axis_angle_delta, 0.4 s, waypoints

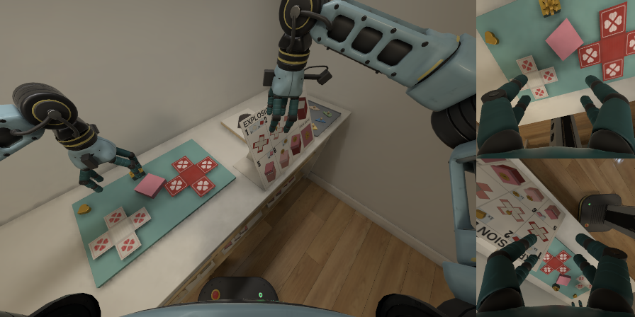R 499 -107 1121, 2 1 -100, -100 3 -2, 56, tips 19 -35 131, 19 37 131, -19 37 131, -19 -37 131. L 390 343 1003, 1 -1 -100, 45 -89 1, 85, tips 19 52 132, 19 -50 132, -19 -50 132, -19 50 132. Base. Camera 132 2 1377, 66 0 -75, 0 -100 0

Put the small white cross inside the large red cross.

right position: -1.6 5.1 -2.5; rotation: 0.08 -0.15 0.99 47.3; gripper: 2.1; thumb: 0.0 1.9 0.0; index: 0.0 -1.9 0.0; middle: 0.0 -1.9 0.0; ring: 0.0 1.9 0.0
left position: -4.7 7.1 -2.4; rotation: 0.01 0.04 1.00 14.3; gripper: 7.7; thumb: 0.0 -0.5 -0.1; index: 0.0 0.6 -0.1; middle: 0.0 0.6 -0.1; ring: 0.0 -0.6 -0.1
base: 0.0 0.0 0.0
